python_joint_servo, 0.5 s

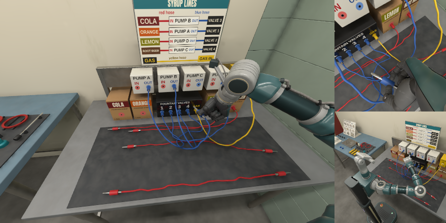R joints 85 66 -67 120 83 -93 124, 485 -185 223, 8 61 -79, 45 -73 -52, 4, tips 19 33 107, 19 59 109, 7 45 63, -10 43 56, -22 41 51. Torso joints 598. Base. Head -6 41. Camera 136 -12 567, 75 -8 -66, -10 -99 0
arm.servo_j([1.475, 1.153, -1.163, 2.099, 1.452, -1.620, 2.159])
arm.gripper.move(0.004)
arm.move_thumb(0.019, 0.033, 0.107)
arm.move_index(0.019, 0.059, 0.109)
arm.move_middle(0.007, 0.045, 0.063)
arm.move_ring(-0.010, 0.043, 0.056)
arm.move_little(-0.022, 0.041, 0.051)
torso.move(0.598)
base.move(0.000, 0.000, 0.000)
head.move(-0.104, 0.716)

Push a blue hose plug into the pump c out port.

arm.servo_j([1.510, 1.067, -1.184, 1.820, 1.465, -1.726, 2.336])
arm.gripper.move(0.000)
arm.move_thumb(0.021, 0.056, 0.091)
arm.move_index(0.023, 0.036, 0.091)
arm.move_middle(0.007, 0.045, 0.064)
arm.move_ring(-0.010, 0.043, 0.055)
arm.move_little(-0.021, 0.041, 0.051)
torso.move(0.600)
head.move(-0.104, 0.717)
